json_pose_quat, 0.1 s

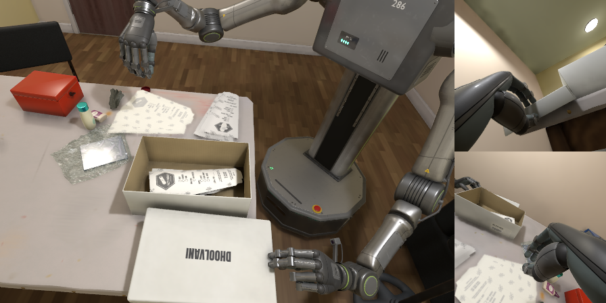R 707 -381 915, 7 13 -99, 76 63 14, 12, tips 17 41 148, 25 70 149, 5 71 149, -15 71 145, -33 74 130. L 732 264 730, 72 -66 -20, -25 2 -97, 22, tips 18 -36 147, 28 -75 149, 8 -76 149, -12 -51 67, -26 -50 60. Camera 997 336 1367, -46 -49 -74, -78 62 7
{"right": {"position": [0.707, -0.381, 0.915], "rotation": [0.004, 0.421, 0.904, 0.075], "gripper": 0.012, "thumb": [0.017, 0.041, 0.148], "index": [0.025, 0.070, 0.149], "middle": [0.005, 0.071, 0.149], "ring": [-0.015, 0.071, 0.145], "little": [-0.033, 0.074, 0.130]}, "left": {"position": [0.732, 0.264, 0.730], "rotation": [0.209, -0.365, 0.684, -0.596], "gripper": 0.022, "thumb": [0.018, -0.036, 0.147], "index": [0.028, -0.075, 0.149], "middle": [0.008, -0.076, 0.149], "ring": [-0.012, -0.051, 0.067], "little": [-0.026, -0.050, 0.060]}}

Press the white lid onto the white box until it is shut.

{"right": {"position": [0.706, -0.381, 0.916], "gripper": 0.013, "thumb": [0.018, 0.040, 0.148], "index": [0.025, 0.071, 0.149], "ring": [-0.015, 0.072, 0.145], "little": [-0.032, 0.074, 0.130]}, "left": {"position": [0.733, 0.264, 0.746], "rotation": [0.221, -0.363, 0.695, -0.581], "gripper": 0.007, "thumb": [0.019, -0.048, 0.144], "index": [0.027, -0.071, 0.148], "middle": [0.007, -0.070, 0.147], "ring": [-0.012, -0.051, 0.066]}}
